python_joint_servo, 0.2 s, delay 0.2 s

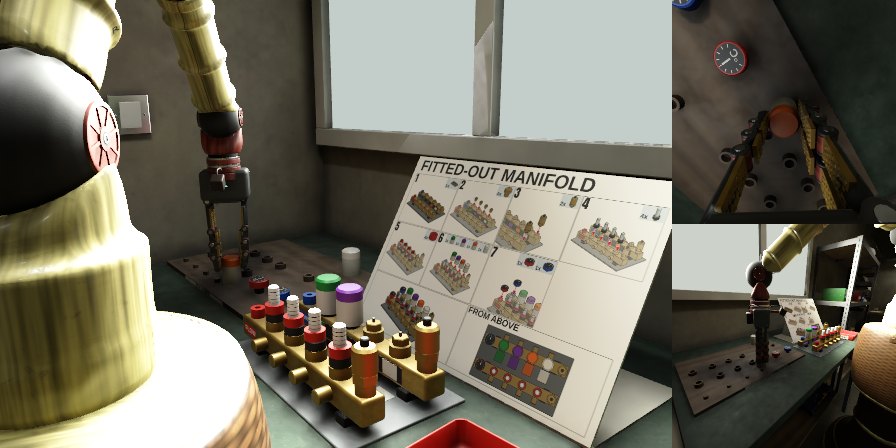R joints -68 32 30 73 0 45 -5, 275 617 909, 0 0 -100, -96 28 0, 36. Torso joints 262. Base. Camera 104 -442 1215, 34 91 -22, 93 -36 -3
arm.servo_j([-1.194, 0.556, 0.520, 1.274, -0.003, 0.787, -0.087])
arm.gripper.move(0.036)
torso.move(0.262)
base.move(0.000, 0.000, 0.000)

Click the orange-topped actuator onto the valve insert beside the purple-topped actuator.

arm.servo_j([-1.195, 0.549, 0.516, 1.276, -0.002, 0.798, -0.088])
arm.gripper.move(0.026)
